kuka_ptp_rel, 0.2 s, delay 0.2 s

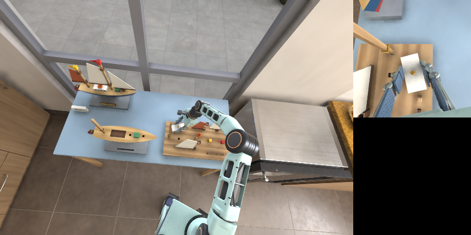R joints -5 70 32 74 -10 48 77, 506 329 46, -26 33 -91, 78 63 1, 45. Torso joints 441. Base. Camera 102 232 1076, 41 12 -91, 45 -89 8

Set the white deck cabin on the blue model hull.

PTP_REL {A1 -2.85, A2 -1.52, A3 1.38, A4 -1.08, A5 -0.35, A6 1.22, A7 4.26}
GRIP(35.0)
